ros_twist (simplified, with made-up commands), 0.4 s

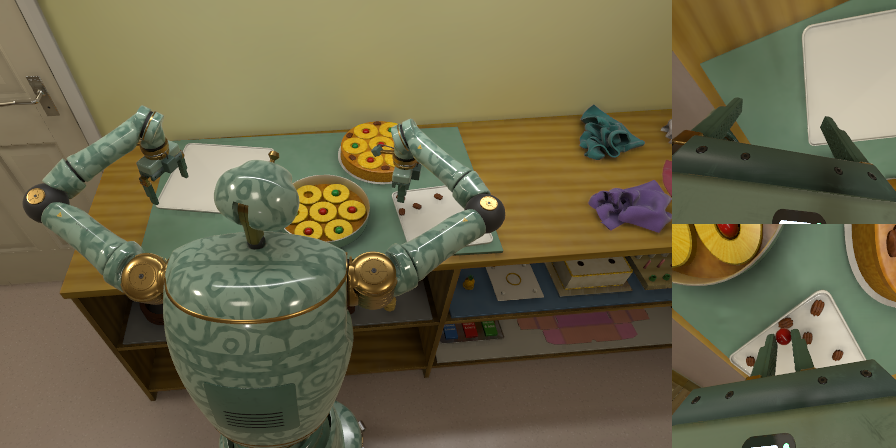R 531 -344 91, -3 -2 -100, 97 -25 -2, 21. L 486 307 167, 0 1 -100, 89 -46 0, 110. Base. Camera -464 -189 1078, 67 3 -75, 2 -100 -2

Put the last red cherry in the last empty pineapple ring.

right_twist: {linear: {x: 0.053, y: 0.234, z: -0.001}, angular: {x: 0.00, y: -0.01, z: 0.00}}
right_gripper: {position: 0.020}
left_twist: {linear: {x: 0.000, y: 0.000, z: 0.000}, angular: {x: 0.00, y: 0.00, z: 0.00}}
left_gripper: {position: 0.110}
cmd_vel: {linear: {x: 0.000, y: 0.000}, angular: {z: 0.000}}
